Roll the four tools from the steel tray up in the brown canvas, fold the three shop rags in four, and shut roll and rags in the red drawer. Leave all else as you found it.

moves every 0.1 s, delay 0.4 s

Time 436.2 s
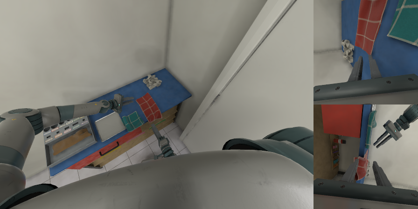C558 R494703326452511587495401510049e554646204 L450693381553559561475580445021e372599289 E488558

R518509507510497506507 L473466480500500499504
R519509507510497506500 L474466480
R518508507510498505500 L475468481
R513506505507499504500 L482475486
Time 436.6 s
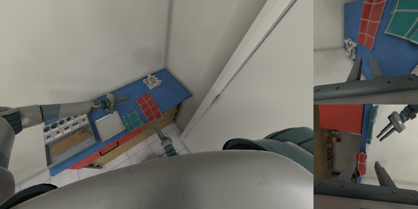C558 R499706328450499586501400499063e556649211 L441683375553559561474580445026e363588285 E488558

hold
R504501501
L500497498
hold
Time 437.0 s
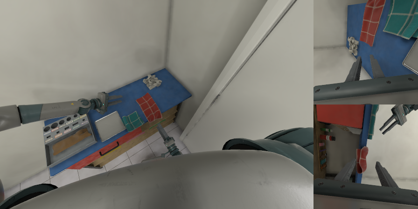C558 R504709331448486584508401489070e558653222 L433673369554559561475580445030e354579278 E488558

hold
R496500512500499500510
R490501524
R486500531
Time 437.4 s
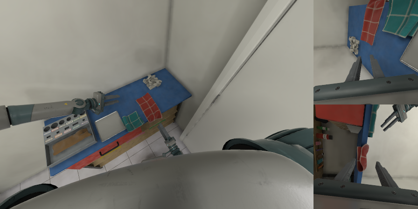C558 R506709332448482583510402485070e558654226 L430669367554559561475580445030e352576275 E488558

R485500530
R486499526
R487499523500500499500
R487498522
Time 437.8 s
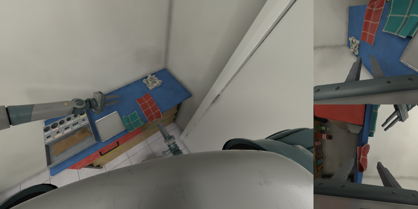C558 R504710336447482583510402485080e557654229 L430669367554558561475580445030e352576275 E488558

R487498521500500500496
R491497515
R495495508500500500496
R499493502
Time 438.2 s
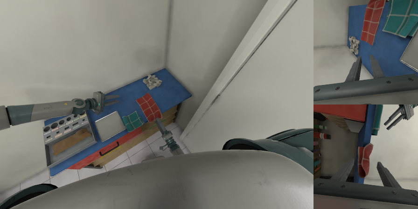C558 R500710344447482583509402485080e554656237 L430669367554559561475580445030e352576275 E488558

R501493498
R502494498
hold
hold
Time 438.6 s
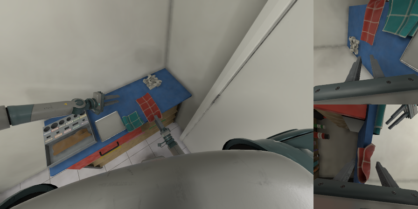C558 R497709349447482583509402485072e552656241 L430669367554559561475580445030e352576275 E488558

hold
R501499499
hold
R502499498500500500497
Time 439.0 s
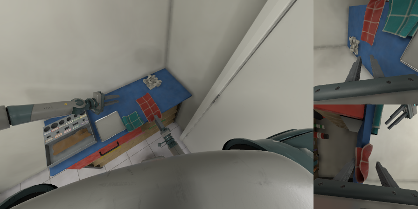C558 R497707348447482583509402485072e553656240 L430669367554558561475580445030e352576275 E488558

R503498496e498499495
R505497493500500500497
R507496490
R507496489499500501496
R507495491
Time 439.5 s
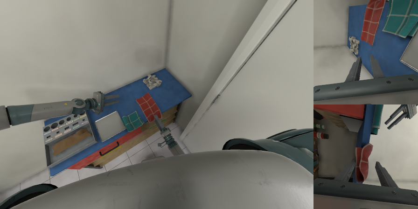C558 R497707348447483583509402485069e553656239 L430669367554558561475580445030e352576275 E488558

R506495492500500501496
R506495493
R505495494500500500487
R504494495498500498500
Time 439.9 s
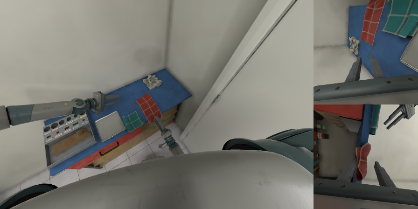C558 R498707346447483583509401486062e554655236 L430669367554558561475580445030e352576275 E488558

R502493497495500497495
R501492499494500496500
R499493502494500497496
R499495504495500497500
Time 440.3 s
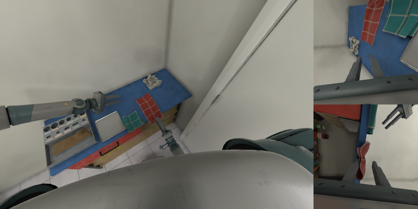C558 R500705344447483583509401486045e555655233 L430669367554559561475580445030e352576275 E488558

R498496505495500497500
hold
hold
hold
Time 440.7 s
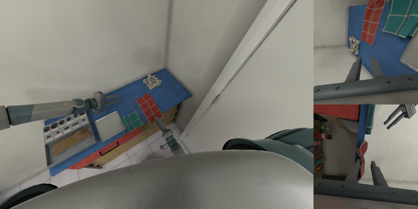C558 R500703344446490584506400492036e558654227 L430669367554558561475580445030e352576275 E488558

hold
hold
R501501500500500500491
R500502501500500500482
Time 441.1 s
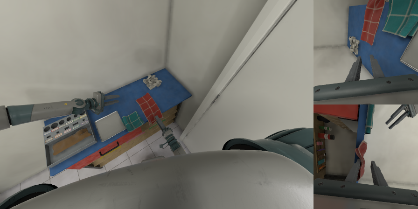C558 R499703345446495584503400496036e559654226 L430669367554559561475580445030e352576275 E488558

R500504501
R500505501499500499491
R501506500
R501505500499500499495
R501505500
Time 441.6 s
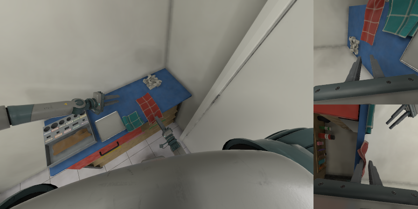C558 R499703345446495584503400496018e559654226 L430669367554559561475580445030e352576275 E488558

R500505500
hold
hold
hold
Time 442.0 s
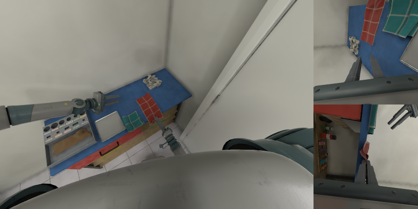C558 R499705345446496584502400497003e559654227 L430669367554559561475580445030e352576275 E488558

hold
hold
hold
R504497495496500498500
R508494490493500496500
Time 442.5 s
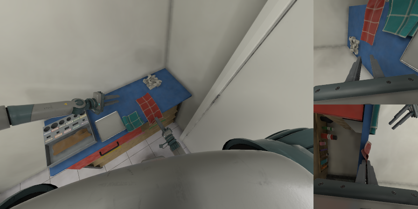C558 R499706345446496584502400497003e558654228 L430669367554558561475580445030e352576275 E488558

R511491485491500494500
R512490482490500493500
R512490482489500493500
R512489482489500493500
R512486483490500494500
R511482483490500494500
